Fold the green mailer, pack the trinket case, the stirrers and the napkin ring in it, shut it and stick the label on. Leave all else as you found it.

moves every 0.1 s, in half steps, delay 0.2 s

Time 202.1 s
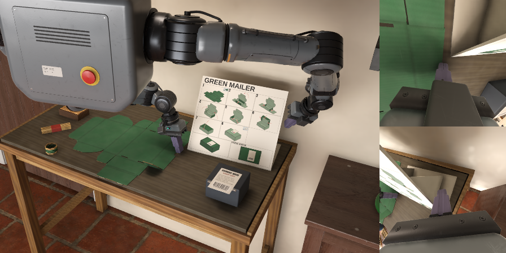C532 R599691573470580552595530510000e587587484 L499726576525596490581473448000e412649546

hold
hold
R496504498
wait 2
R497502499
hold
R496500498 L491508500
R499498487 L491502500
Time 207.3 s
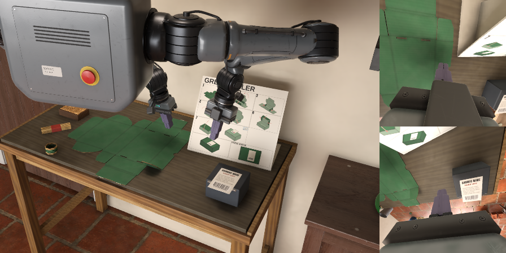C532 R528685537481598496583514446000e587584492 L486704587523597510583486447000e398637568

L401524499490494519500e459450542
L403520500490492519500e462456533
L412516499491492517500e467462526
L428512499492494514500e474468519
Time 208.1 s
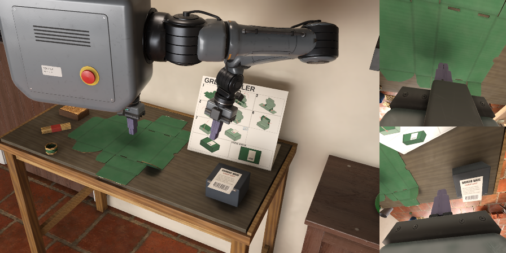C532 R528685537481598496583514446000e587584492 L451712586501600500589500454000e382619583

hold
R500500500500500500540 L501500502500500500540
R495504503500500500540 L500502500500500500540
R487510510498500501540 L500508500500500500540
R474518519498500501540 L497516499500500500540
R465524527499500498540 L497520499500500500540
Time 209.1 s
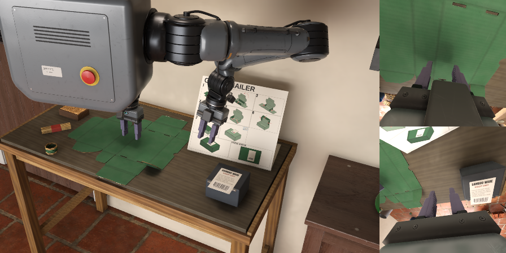C532 R521690543481598495583513446040e583587505 L450716586500600500589500455058e382621582

R457538541 L497526499
R457542545499500498500 L499524498
R460544543498500497500 L500522500
R463542540e454526556 L499520503
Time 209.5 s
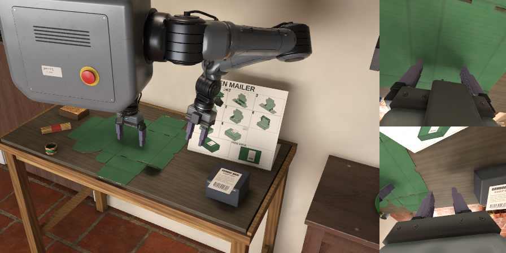C532 R511698551481598493583512445044e576593519 L450722586500600500590500456094e383623581

R467536535501500497500e458520547 L498518501
R470530529 L499514498500502500500
R472524528501502497500 L496508498500506500500
R475520526 L492508498500508500500
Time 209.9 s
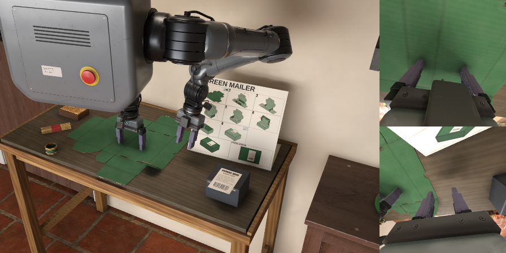C532 R503708560483598492583509445044e566599532 L450727586500600500590500456094e384625580

R473518522502500499500 L487508498500510500500
R473516522 L483508498500510500500
R472516523503500498500 L480508498500510500500
R473516522503500498500 L481508499500510500500
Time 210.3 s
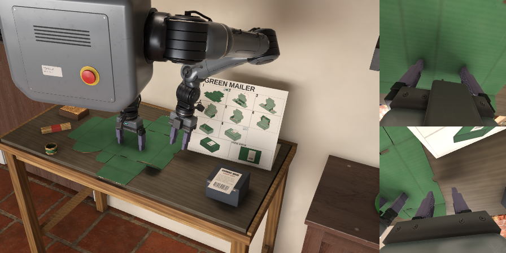C532 R497713565485599492583509445044e559603537 L449727586500600500587500451093e383625580

R478518517503500498500 L483510498500510500500
R485518513505500497500 L487510498
R490520506509500495500
R494520501509502495500 L492512498
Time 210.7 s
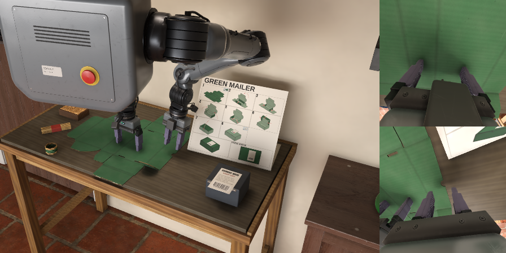C532 R492716570486599494583509445044e553606541 L447727586500600500584500446093e381624580

R496516498507502496500
R500510500
R500504500502500499500
hold
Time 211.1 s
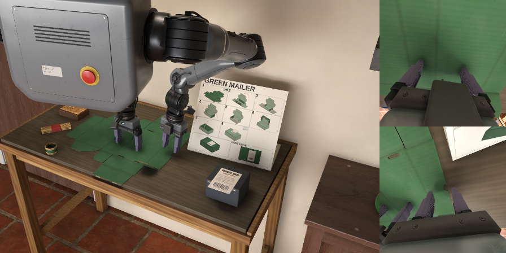C532 R490720571489599500583509445044e551609542 L447727586500600500584500445094e381624580

hold
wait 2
R496500498
hold
hold
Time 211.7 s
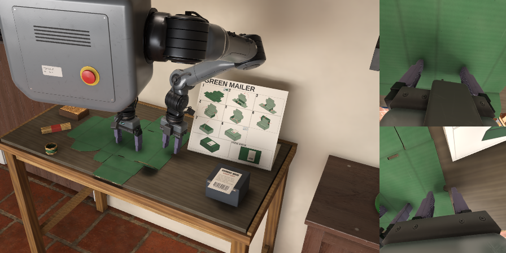C532 R490721571490599501583509445044e551609542 L447727586500600500584500445094e381624580

hold
R502506503502498499500 L492514498
R505512509503494498500
R507520517502490496500
R507526521502488496500
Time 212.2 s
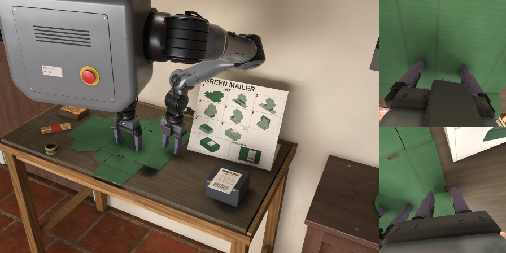C532 R490722572490600502584509446044e551609542 L447727586500600500584500445094e381624580

R504526519502490496500
R498520513
R489512509502498499500
R484506509
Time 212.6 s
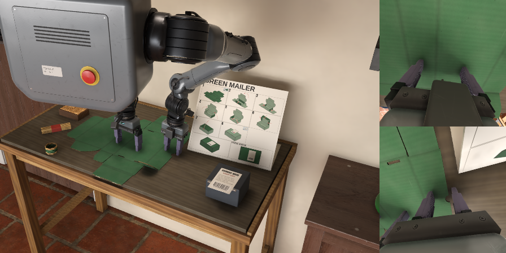C532 R492727576493600503588507453044e547611544 L447727586500600500584500445094e381624580

R478506510
R473504513
R480504509
R483502507
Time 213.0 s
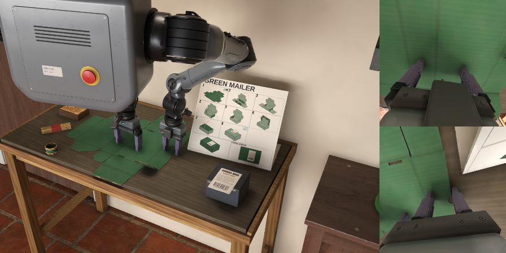C532 R490727577495600503588506453044e544612545 L447727586500600500584500445094e381624580

hold
R483498507
R483492507
R485484506
R488476502501500502500e502482508
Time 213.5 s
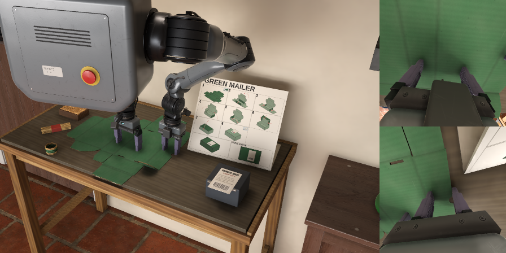C532 R490727578495600503588505453045e543612546 L447727586500600500584500445094e380624580

R486472503500500500500
R481468506498500501500
R480468509
R484470512496500500500
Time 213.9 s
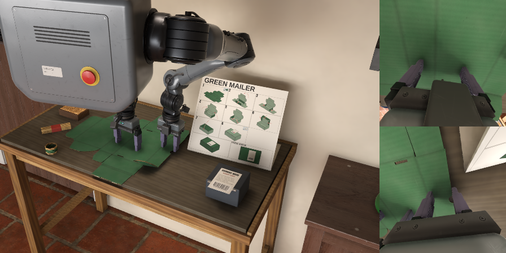C532 R488723579495600503588505453044e543609547 L446727586500600500584500445093e380624580

R479470519494500501500
R476474530493500504500
R473482534491498505500
R474490535494498510500
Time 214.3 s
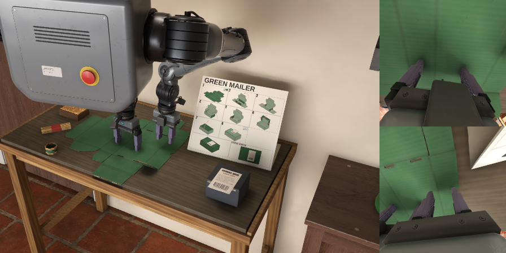C532 R484716582495600500588505453044e540606550 L446727586500600500584500445093e380624580

R475500533499500514500
R485514522504500519500
R493524511506500519500
R506534499
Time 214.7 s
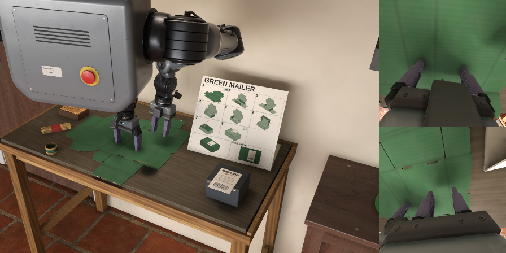C532 R478714590487599496588509453044e535606553 L446727586500600500584500445093e380624580

R512540493498500497500
R510542490494500485500
R509536492490500478500
R506530494490500483500
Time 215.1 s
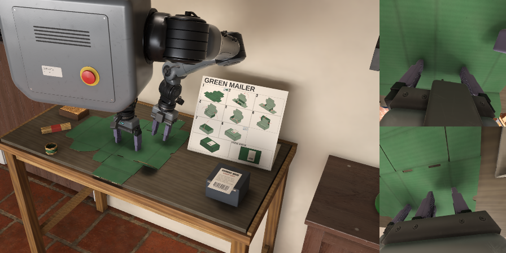C532 R478720591481598498587516454044e536610550 L446727586500600500584500445093e380624580

R502522496493500488500
R502516496
R502516496498500497500
R502514496499500498500
